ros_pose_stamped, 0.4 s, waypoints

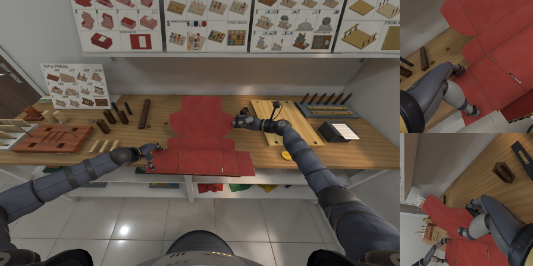R 639 -167 994, -3 99 -10, 91 -1 -41, 40, tips 15 19 124, 21 74 126, 4 74 125, -12 75 121, -27 77 109. L 501 222 856, 2 -21 -98, -99 16 -5, 96, tips 15 14 122, 21 -106 124, 4 -107 125, -13 -107 122, -28 -104 102. Base. Head 0 48. Camera 126 -1 1471, 67 0 -74, 0 -100 0
right_pose: {position: {x: 0.6394, y: -0.1667, z: 0.9939}, orientation: {x: -0.617, y: -0.411, z: -0.354, w: 0.571}}
right_gripper: {position: 0.0403}
right_thumb: {thumb_x: 0.0152, thumb_y: 0.0190, thumb_z: 0.1244}
right_index: {index_x: 0.0213, index_y: 0.0743, index_z: 0.1257}
right_middle: {middle_x: 0.0038, middle_y: 0.0743, middle_z: 0.1255}
right_ring: {ring_x: -0.0122, ring_y: 0.0752, ring_z: 0.1213}
right_little: {little_x: -0.0274, little_y: 0.0769, little_z: 0.1092}
left_pose: {position: {x: 0.5012, y: 0.2217, z: 0.8563}, orientation: {x: 0.644, y: -0.758, z: 0.088, w: 0.063}}
left_gripper: {position: 0.0960}
left_thumb: {thumb_x: 0.0152, thumb_y: 0.0137, thumb_z: 0.1218}
left_index: {index_x: 0.0214, index_y: -0.1057, index_z: 0.1241}
left_middle: {middle_x: 0.0039, middle_y: -0.1075, middle_z: 0.1252}
left_ring: {ring_x: -0.0125, ring_y: -0.1069, ring_z: 0.1219}
left_little: {little_x: -0.0277, little_y: -0.1040, little_z: 0.1024}
base: {forward: 0.0000, left: 0.0000, turn_left: 0.000}
head: {pan: 0.002, tilt: 0.839}

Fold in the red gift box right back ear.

right_pose: {position: {x: 0.6380, y: -0.2159, z: 0.9929}, orientation: {x: -0.613, y: -0.417, z: -0.354, w: 0.570}}
right_gripper: {position: 0.0401}
right_thumb: {thumb_x: 0.0154, thumb_y: 0.0194, thumb_z: 0.1245}
right_index: {index_x: 0.0212, index_y: 0.0735, index_z: 0.1257}
right_middle: {middle_x: 0.0039, middle_y: 0.0739, middle_z: 0.1254}
right_ring: {ring_x: -0.0121, ring_y: 0.0752, ring_z: 0.1213}
right_little: {little_x: -0.0279, little_y: 0.0761, little_z: 0.1090}
left_pose: {position: {x: 0.4981, y: 0.2221, z: 0.8418}, orientation: {x: 0.646, y: -0.756, z: 0.080, w: 0.072}}
left_gripper: {position: 0.0906}
left_thumb: {thumb_x: 0.0134, thumb_y: 0.0073, thumb_z: 0.1226}
left_index: {index_x: 0.0211, index_y: -0.1048, index_z: 0.1239}
left_middle: {middle_x: 0.0029, middle_y: -0.0915, middle_z: 0.1272}
left_little: {little_x: -0.0276, little_y: -0.1037, little_z: 0.1026}
base: {forward: 0.0000, left: 0.0000, turn_left: 0.001}
head: {pan: 0.005, tilt: 0.838}
